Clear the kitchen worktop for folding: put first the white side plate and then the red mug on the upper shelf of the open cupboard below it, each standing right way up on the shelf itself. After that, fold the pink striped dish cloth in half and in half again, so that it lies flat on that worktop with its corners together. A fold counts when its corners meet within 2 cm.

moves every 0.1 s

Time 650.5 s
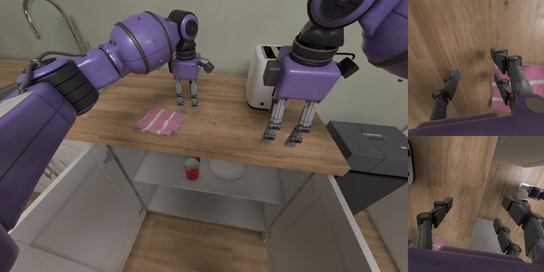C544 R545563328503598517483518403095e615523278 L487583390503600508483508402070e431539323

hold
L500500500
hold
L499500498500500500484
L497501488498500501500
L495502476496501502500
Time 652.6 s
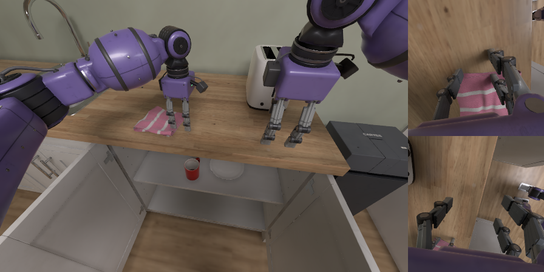C544 R545564328503598517483518403095e615523278 L481590368500600499478499402059e415544318

L500505500500500499506
L500506499
L500505498500500500505
L500505496500499500500
L500504496500499499504
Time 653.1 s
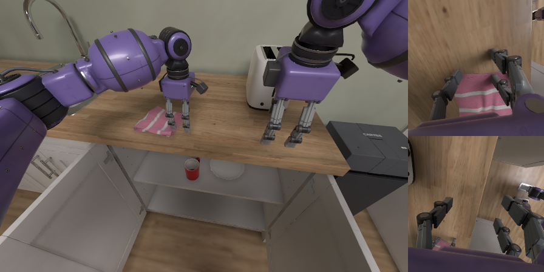C544 R545564328503598517483518403095e615523278 L481591367500600500479500402070e414544317

L499504496499499500500
L499503497499499500500
L499504496
L499505496
hold
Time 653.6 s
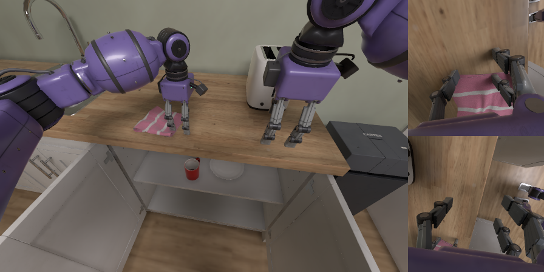C544 R545564328503598517483518403095e615523278 L481591365501600501480501402075e413544317

hold
hold
L500504499498499500504
L500504499498499500509
L499504498
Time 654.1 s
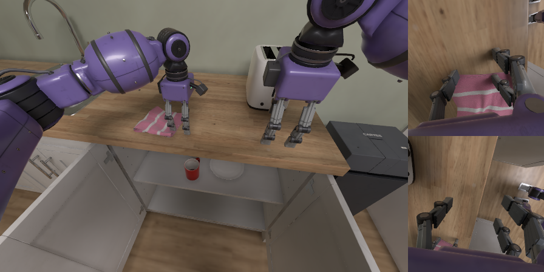C544 R545564328503598517483518403095e615523278 L481591365501600501481501402075e413544317

L499505497
L499505496
L500504497499499500500
hold
hold
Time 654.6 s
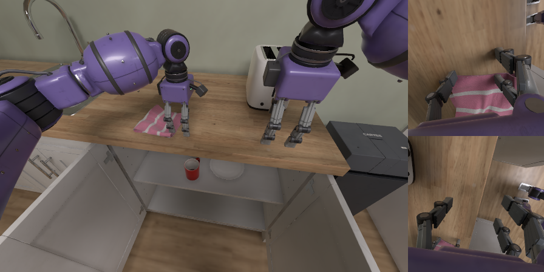C544 R545564328503598517483518403095e615523278 L481591364501600500482501402085e412544316

hold
L499497499499500501500
L499491499499501501500
L498486502500506500500
L496484506500511500487
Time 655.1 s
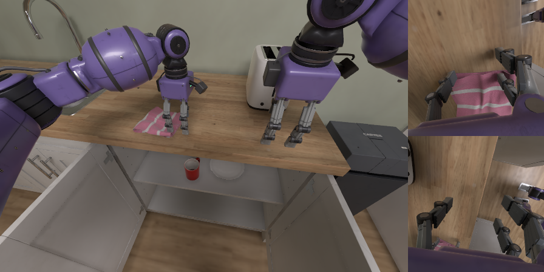C544 R545564328503598517483518403095e615523278 L480589364500600500480500402086e412543316

L494485508500514500500
L493489509500517500500
L492491510500518500500
L492493510500518500500
L491494509500518501500
